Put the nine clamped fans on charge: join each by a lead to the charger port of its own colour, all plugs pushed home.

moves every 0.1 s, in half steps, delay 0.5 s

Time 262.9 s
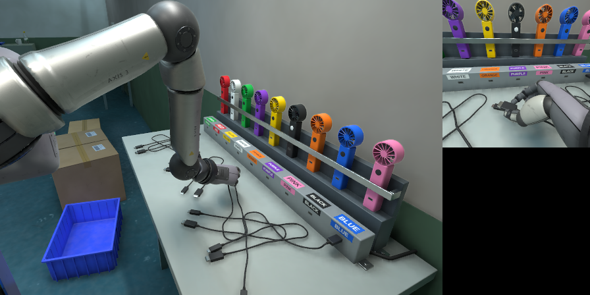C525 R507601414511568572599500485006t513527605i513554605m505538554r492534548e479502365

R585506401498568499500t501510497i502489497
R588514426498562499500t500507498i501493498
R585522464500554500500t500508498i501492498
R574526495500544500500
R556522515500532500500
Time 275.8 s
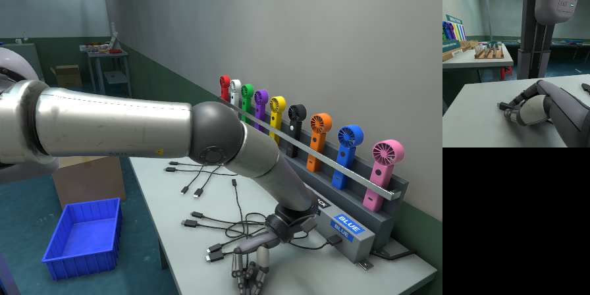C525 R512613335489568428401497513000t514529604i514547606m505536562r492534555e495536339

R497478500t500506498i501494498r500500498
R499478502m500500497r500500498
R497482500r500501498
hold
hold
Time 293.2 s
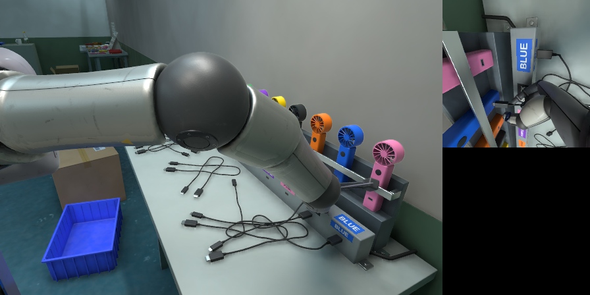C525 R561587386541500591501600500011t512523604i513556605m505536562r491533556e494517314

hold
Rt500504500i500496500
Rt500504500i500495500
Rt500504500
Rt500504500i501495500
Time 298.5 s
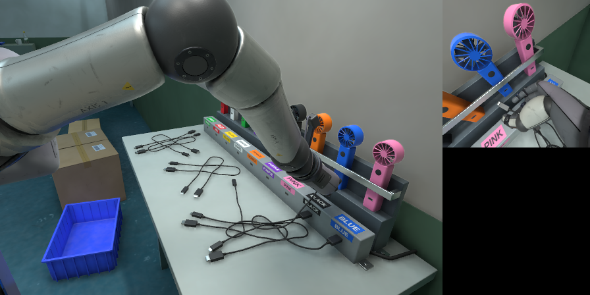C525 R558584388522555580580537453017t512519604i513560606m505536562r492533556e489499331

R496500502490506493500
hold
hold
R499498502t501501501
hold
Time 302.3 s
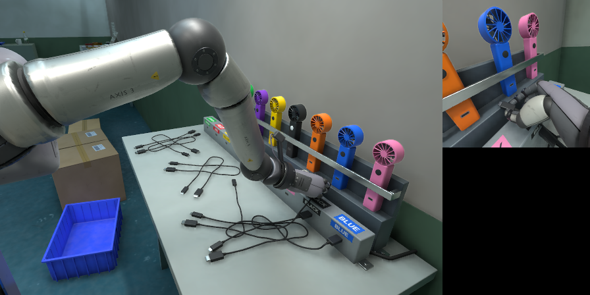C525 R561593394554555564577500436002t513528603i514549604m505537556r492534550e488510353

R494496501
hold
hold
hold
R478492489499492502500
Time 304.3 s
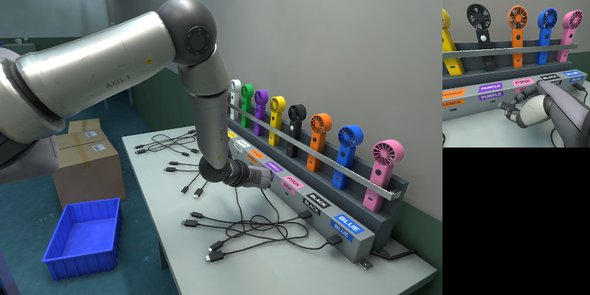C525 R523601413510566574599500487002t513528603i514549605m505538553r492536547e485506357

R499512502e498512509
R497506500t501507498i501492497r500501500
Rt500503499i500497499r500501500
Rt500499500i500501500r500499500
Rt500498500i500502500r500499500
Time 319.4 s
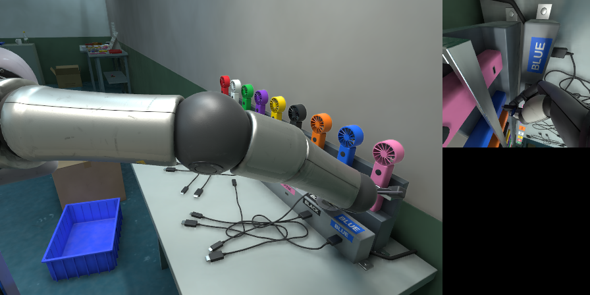C525 R566587387531497595481598509000t504535603i513547606m506538553r491536547e496527320

R504490505
hold
R502490507
R504490505
hold
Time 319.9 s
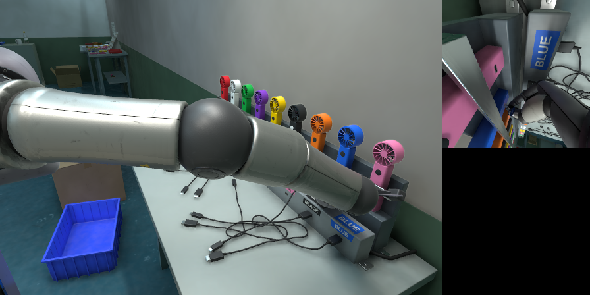C525 R567586389532491594477596516000t507535603i513548607m506538553r491536547e496531320

hold
R506490502498502496500
R506490502494502495500
R506490499490502493500
R506490499489500492500
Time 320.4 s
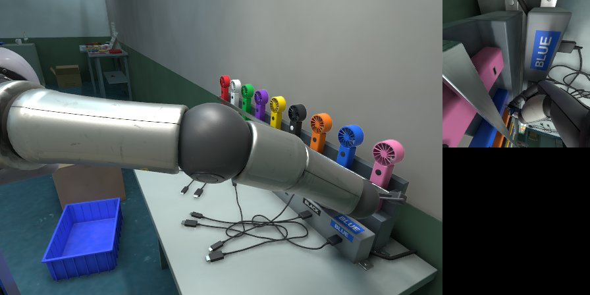C525 R567586389532490594477596518000t507535603i513549607m506538553r491536547e496531321

R507490498489500492500
R507492498489500492500
R507492500492502494500
hold
hold
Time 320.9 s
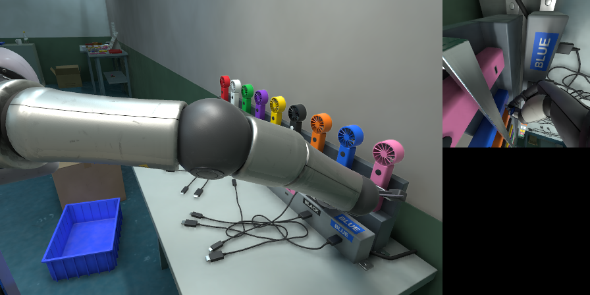C525 R567586388532494595479597513000t507535603i513549607m506538553r491536547e496529320

hold
R503494502t507518493i505475489
R503496502t507516494i505477490
R503498502t506515495i504478491
R503500502t507514495i504479492
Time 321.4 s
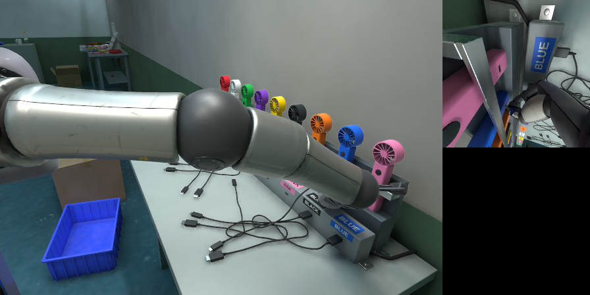C525 R568586388531498595482598508000t507535603i513549607m506538553r491536547e496527321

Rt507513495i504480492
hold
Rt507512496
Ri503481493
hold
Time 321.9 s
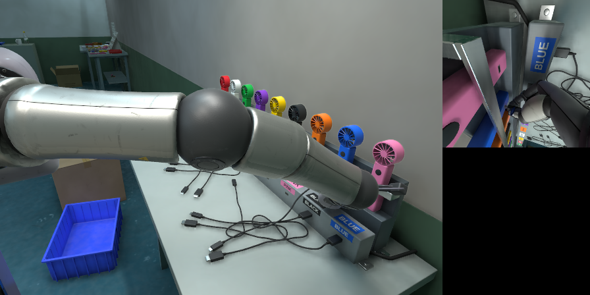C525 R568587388532498595482598508000t506535603i513549607m506538553r491536547e496527321

Ri502482493
Rt506508497
hold
Ri494490495
hold
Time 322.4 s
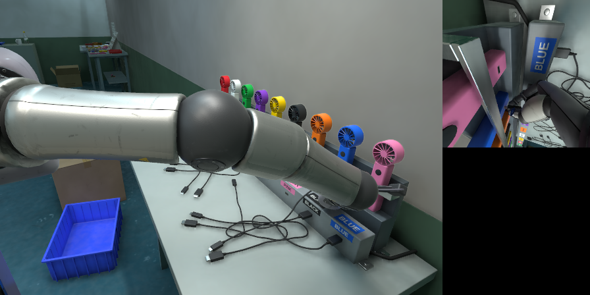C525 R568587388532498595482598508000t507538602i521546607m506538553r491536547e496527321

Ri498498499
Ri500497499
hold
Rt506502500i500498499
R494498498t505495502i499506501m500499502r501499502
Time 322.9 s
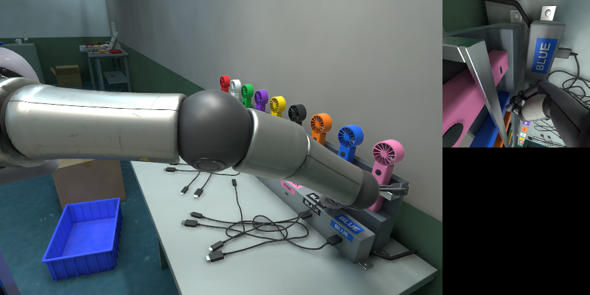C525 R569587388532498595482598508000t508543600i516534602m506538553r491536547e496527321

R488498496t505484504i497517503m500499503r501498506
R483496490t505479504i498523504m500499508r500499506
R480494487500498497500t505479504i498523505r500500506
R484492488494494488500r500500504
R490492493491488476500t501494501
R494492495483482460500m500500502
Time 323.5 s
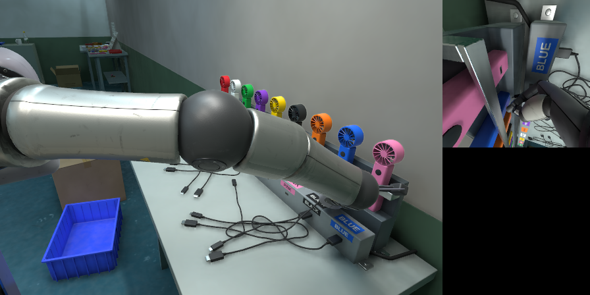C525 R568587388532498595483598508000t507543600i516534601m506537554r491535548e496527320

R495490496479476449500t501499501i499500500
R494488495475474441500
R494486495473474440500
R494486495470474440500
R494486495467478440500
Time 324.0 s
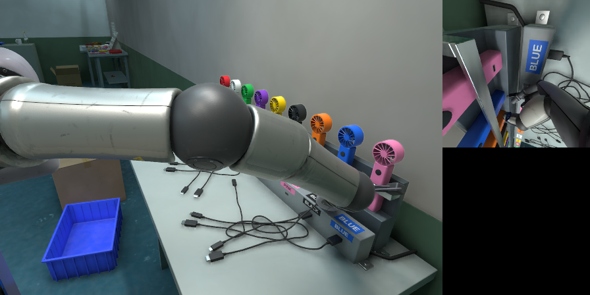C525 R565586385528498596490599505013t512522604i514557606m506537561r492534555e495524316

R491486496465482441500
R489486494463486439500
R486486495459492441500
R482490497458500443500
R480496500455510446500
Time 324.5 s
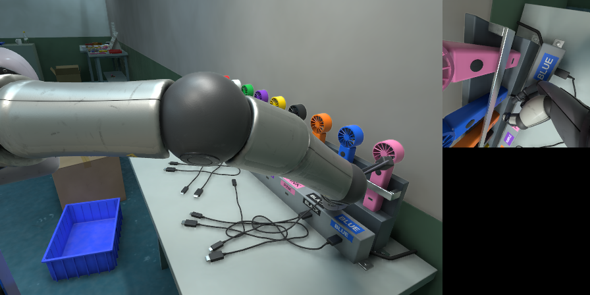C525 R564584384511509599533594488013t513521605i513557606m506537563r492534555e494520312

R480502503456518449500
R482506504456526452500
R486510505457534455500e481448654
R488512506456540459500e472466677
R488512509456544462500e463490678
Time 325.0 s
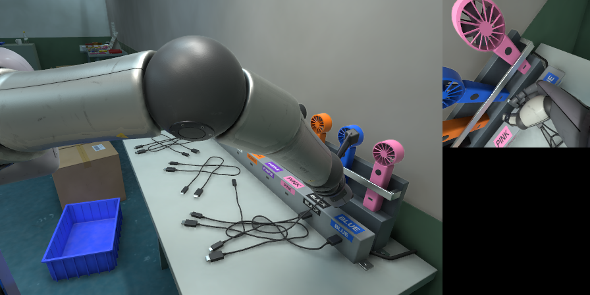C525 R562583383513532594569565468013t513521605i513557606m506537563r492534555e492509313

R490510510461542468500e461512654
R490510510468536476500e464522621
R492508507478528483500
R494506508484520488500
R495504504
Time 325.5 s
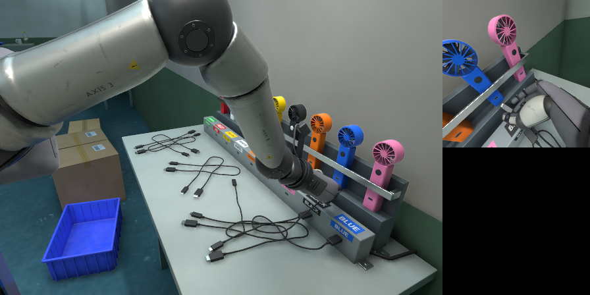C525 R560586383545551574574526438013t513521605i513557606m506537563r492534555e488499343

hold
hold
R497498500500502500500
hold
hold
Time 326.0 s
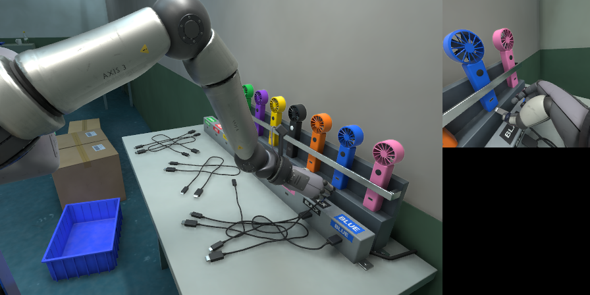C525 R559588384567554551560501420013t513521605i513557606m506537563r492534555e482503360

hold
R503502502505500494500
R506508505510500487500
R510512507514500481500
R510514510516500479500
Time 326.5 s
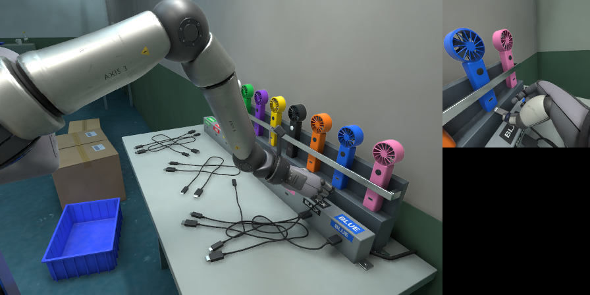C525 R559588384568554549559500419013t513521605i513557606m506537563r492534555e482503361

R510518510513500482500
R510524510511500486500
R507526508
R504524505
R500514503
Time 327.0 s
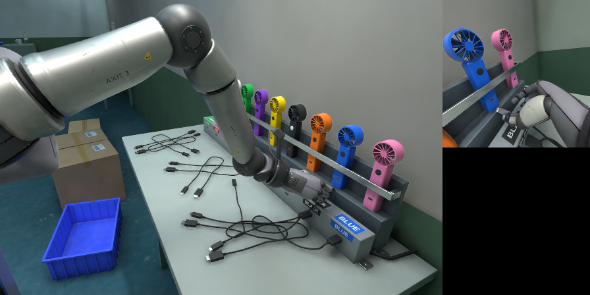C525 R561589385572547552559500419013t513521605i513557606m506537563r492534555e484508361

R499506502
hold
hold
hold
hold
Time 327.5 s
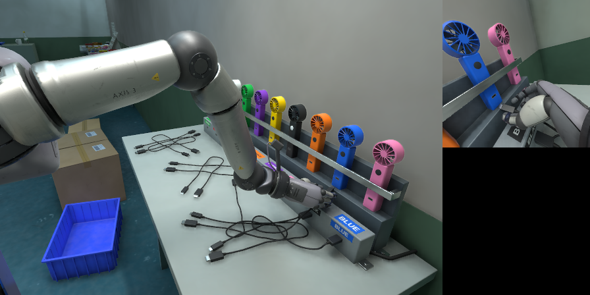C525 R563594387575538554559500419013t513521605i513557606m506537563r492534555e486516362

Rt500502500i500498500
hold
Rt500507500i500494500
Ri500494500
Rt500506500i501494500
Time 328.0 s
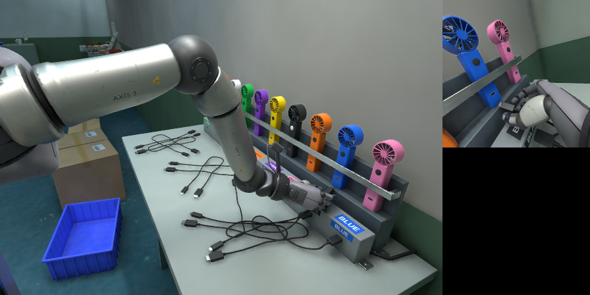C525 R563594387575538554559500419013t513521605i513557606m506537563r492534555e486516362

Rt500506500i501494500
Rt500505499i501495499
Rt501512496i502488496m500500498r500500498
Rt501515495i502485495m500500497
Rr500500497
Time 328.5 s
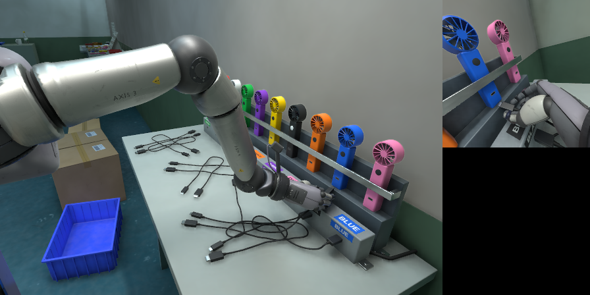C525 R563594387575538554559500419005t513527605i513552606m506537563r492534555e486516362

Rt501515495i502485495m500500497
Rt501514495i502486495m500500497r500500498
R497496500r500500498
R497492500m500500497r500500498
R494486501498502503500
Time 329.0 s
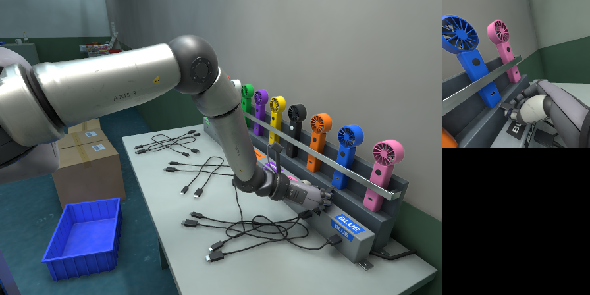C525 R563594387575538554559500419001t513529605i513550606m506537561r492534554e486516362

R490478500493506510500t501512497i502488496m500500497r500500498
R488472499487512518500t501510497i502490497r500500498
R486468499482516524500r500501498
R487468500482518527500
R486468502483518530500r500501499
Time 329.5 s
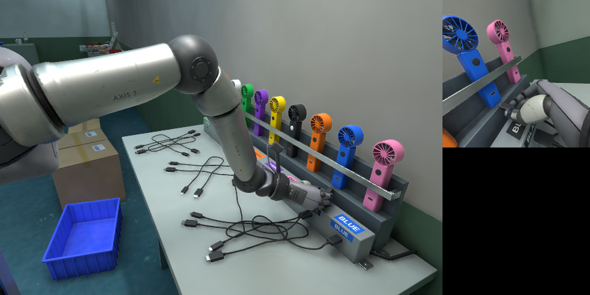C525 R563594387575538554559500419001t513529605i513550606m506537557r492534551e485515362

R487470500485516526500
R489474502488512523500
R490482500492508517500
hold
hold
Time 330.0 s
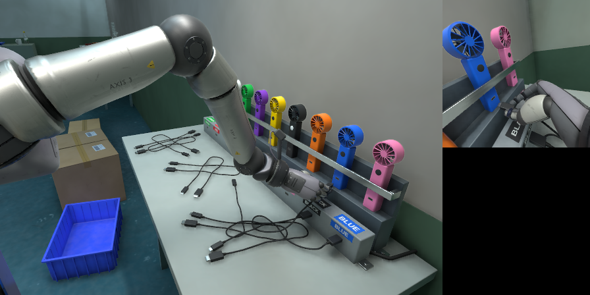C525 R561589386573554543551500414002t513529605i514550606m506537554r492535548e482506363

hold
hold
R504498501504502501500
R510498503510504503500
R516498505516506505500
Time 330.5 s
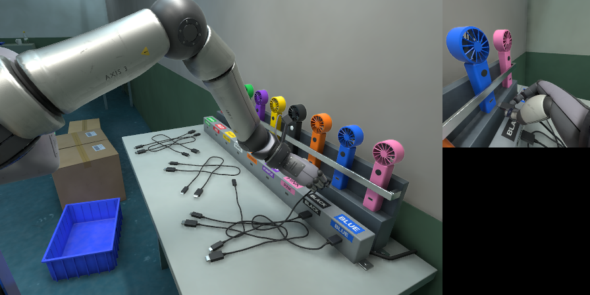C525 R559586386567566534544500410002t513529605i514550606m506537554r492535548e481502361

R516498505518508503500
R514498505518506503500
R512498504515506504500
R510498503
R509498504
R504498505
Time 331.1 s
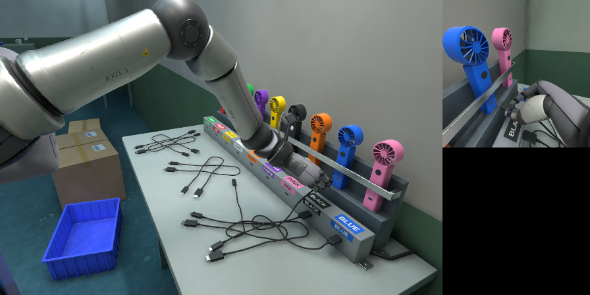C525 R561586386567565536542507410002t513529605i514550606m506537554r492535548e483503359

R500498507501500498500
hold
R498498506
R498498506t502512497i501488496
R498498506t503513496i502486495m500501499r500501499
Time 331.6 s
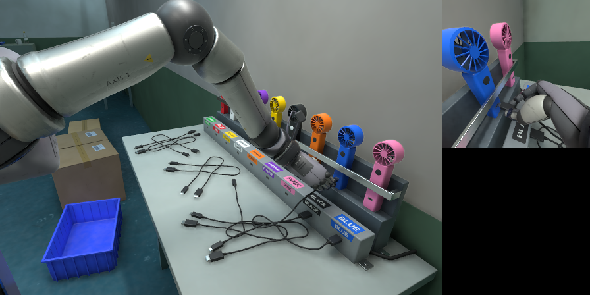C525 R564586387567563539539515409002t513529605i514550606m506537554r492535548e484504358

R498498506t502515495i502485494
R498498506t502516495i503483494
Rt502518493i503482493
Ri503481493
Rm500500499
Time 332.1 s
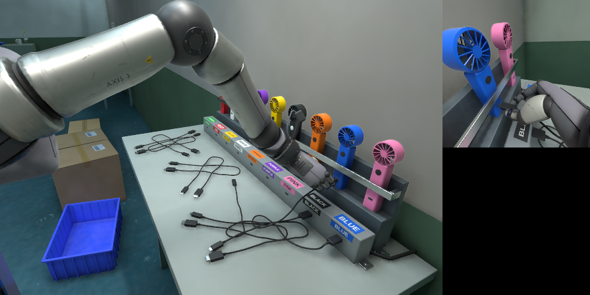C525 R564586388567563539539515409002t513529605i513550606m506537554r492535548e484504358

hold
hold
R499498504498500499500
R501498506494500498500
R502498507492500497500
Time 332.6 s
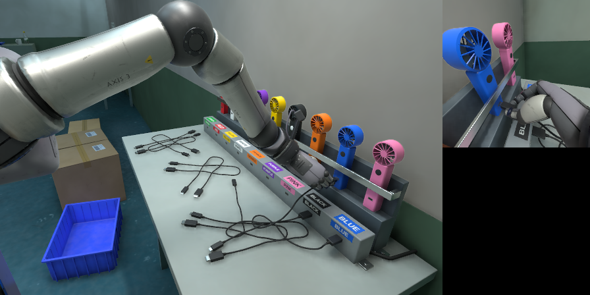C525 R563586388567563539539515409001t513531605i513550606m506538553r492536547e484504359

R505498506491498496500
hold
R504498505
hold
hold
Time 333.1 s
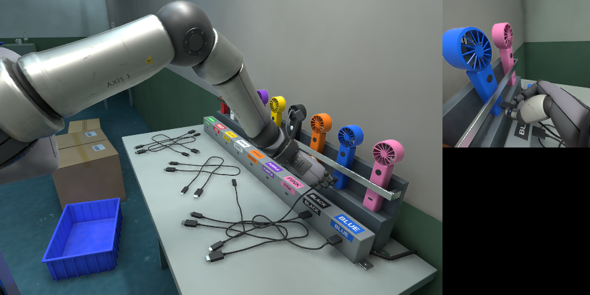C525 R563586388568563538539513409001t514531605i513551607m506538553r492536547e484505359

R504498505495500496500t502523490i505473487
R504496508489500494500t502525489i506471485
R506498509486500492500
R506498509485500494500i506472486
R506500509489498494500t503526488
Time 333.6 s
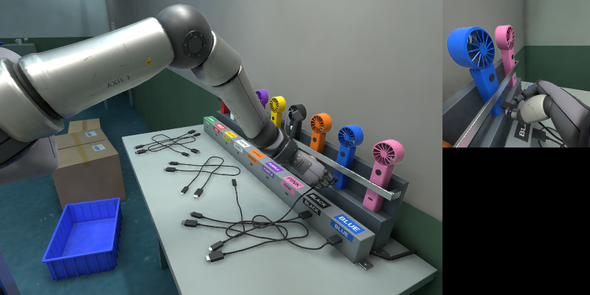C525 R564586389569563536539510408001t513531605i513551607m506538553r492536547e484506360

R507498508
hold
R507498508
hold
R507500508
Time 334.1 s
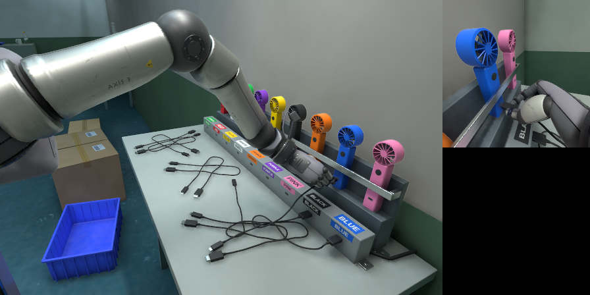C525 R564585389571563530539501408001t512531605i513550606m506538553r492536547e483508363

hold
hold
R508500509502500501500t506528486i506469483
R510500510504500501500t507529486i507469483
R511500508508500503500
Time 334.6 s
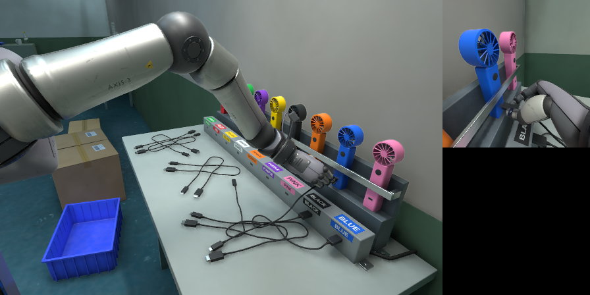C525 R564585389571563530539499408000t511531605i513550606m506538553r492536547e483508363

R513500510508498503500
R514498511509498504500
R514500511508498503500
R514500511
hold
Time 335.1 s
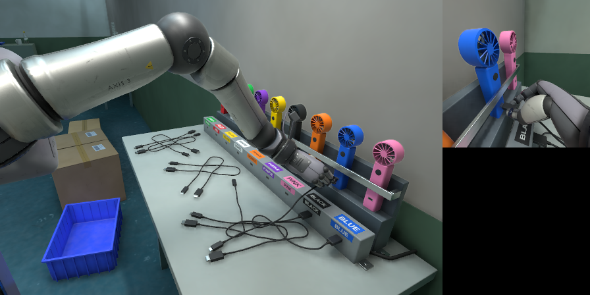C525 R564585389571563531539501408000t511531605i513550606m506538553r492536547e483508363

R512500511503498500500
hold
Rt510529486
hold
R510500513t511532482i508465479
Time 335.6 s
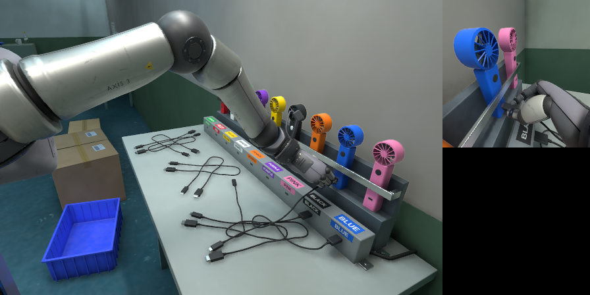C525 R565585389569564534539506408000t509531604i513550606m506538553r492536547e484508361

R508500516t511533482
R509500514503500500500t512533482
R514500508
R516500509504498501500
R515500514504498501500
R512500517
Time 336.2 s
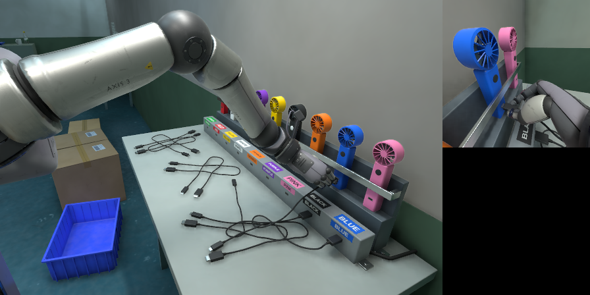C525 R565585389569564534539507408000t509532604i513550606m506538553r492536547e484508361

R512500514t508533481
R513500512
hold
hold
hold
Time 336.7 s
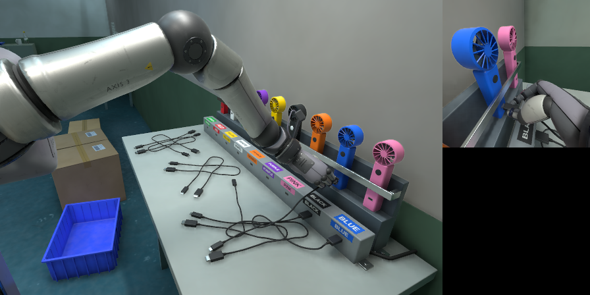C525 R565585389569564535538509408000t510532604i513550606m506538553r492536547e484508360

Rt513530484
hold
R505500514502498501500
R506500515506498502500e498500503
R505500516508498503500
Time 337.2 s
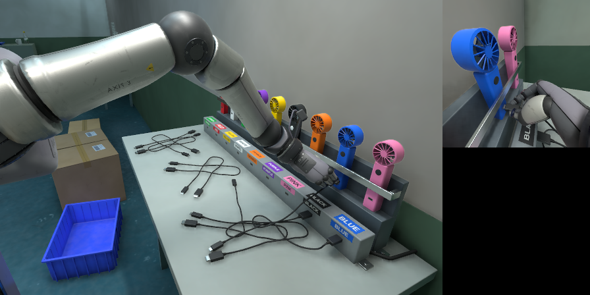C525 R566585389569563535538510408000t505534603i513551606m506538553r492536547e485508360

R504498518510496503500
R506498519512496504500
R504498521512496504500t514529484
R504498521511498506500
hold
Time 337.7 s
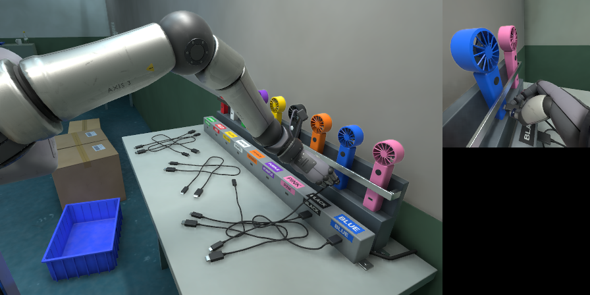C525 R566585389568563536538512408000t505534603i513551606m506538553r492536547e484507360

hold
hold
R505500514501496498500t514526486i508464480
R504502511500496497500t514524488i507466482
R504502511t514522490i506468484
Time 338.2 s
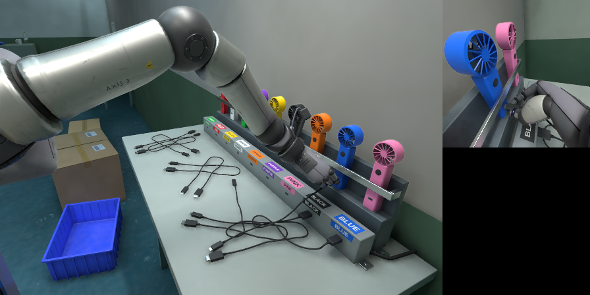C525 R566585389566563540537519409000t506535602i513553607m506538553r492536547e485506358

Rt514521491i506470486
Rt513520491
R506500512500498500500t512519492i505471487
Ri505472488
Rt512519492
